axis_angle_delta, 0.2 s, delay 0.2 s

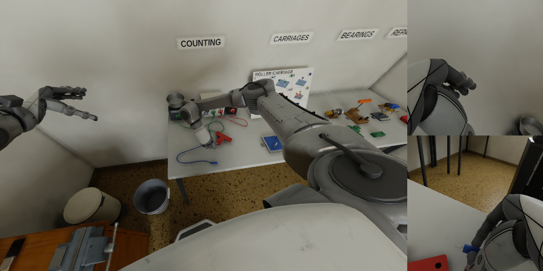R 517 -243 48, -1 -42 -91, -100 6 -2, 0, tips 18 39 122, 19 62 123, 7 48 68, -11 46 60. L 617 199 387, 36 -69 -63, -93 -27 -24, 104, tips 9 10 133, 25 -112 135, 7 -113 135, -11 -113 131. Base. Camera 127 -27 676, 58 -23 -78, -37 -93 0

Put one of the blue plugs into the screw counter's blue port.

right position: 4.9 -1.2 1.4; rotation: 0.03 -0.06 1.00 17.9; gripper: 0.1; thumb: 0.1 1.1 -0.4; index: 0.2 -1.1 -0.5; middle: 0.0 0.0 0.0; ring: 0.0 0.0 0.0
left position: 0.0 0.0 0.0; rotation: 0.40 -0.90 -0.17 0.1
base: 0.0 0.0 0.0
